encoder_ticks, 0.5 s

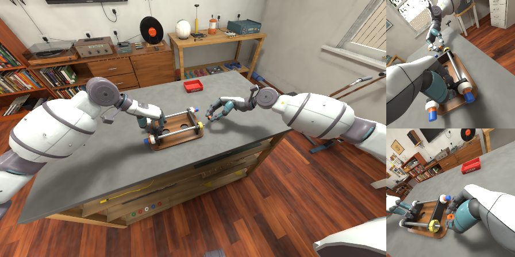R joints 65 68 -48 110 -70 39 -149, 651 -206 68, -25 83 -51, 97 18 -19, 13, tips 22 40 153, 33 73 155, 8 74 155. L joints 78 43 -49 114 82 -77 -25, 628 71 61, 0 1 -100, -14 99 1, 7, tips 23 -44 153, 31 -70 155, 6 -72 154. Torso joints 412. Camera 220 -17 519, 63 -14 -76, -22 -98 0
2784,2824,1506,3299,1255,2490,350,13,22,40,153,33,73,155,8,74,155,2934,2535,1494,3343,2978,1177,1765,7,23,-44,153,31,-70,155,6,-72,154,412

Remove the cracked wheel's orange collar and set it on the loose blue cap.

2904,2802,1451,3307,1053,2588,363,0,21,47,151,33,70,154,8,69,153,2936,2536,1495,3343,2979,1176,1765,0,24,-58,148,29,-58,151,6,-68,152,411
